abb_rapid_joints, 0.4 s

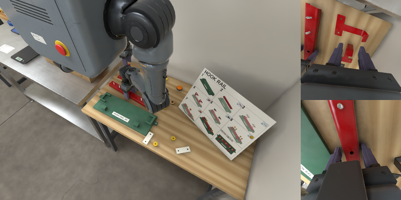R joints 1 7 -56 79 -17 -73 -12, 239 26 17, 0 0 -100, 100 -10 0, 56. L joints -2 1 -12 93 -19 -90 -52, 401 144 120, 0 0 -100, 99 13 0, 42. Torso joints 714. Base. Camera -300 -445 917, 51 30 -81, 50 -87 -1
T_ROB_R: MoveAbsJ [1.3,6.7,-56.4,78.6,-17.0,-73.0,-11.6], vmax, fine, tool0;
T_ROB_R: g_MoveTo 56.0;
T_ROB_L: MoveAbsJ [-2.4,0.5,-12.1,92.9,-18.6,-90.4,-51.6], vmax, fine, tool0;
T_ROB_L: g_MoveTo 42.2;
Set_torso [714.3];
Set_base [0.0,0.0,0.0];

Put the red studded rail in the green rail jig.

T_ROB_L: MoveAbsJ [-2.4,0.8,-10.9,92.0,-21.7,-89.4,-55.6], vmax, fine, tool0;
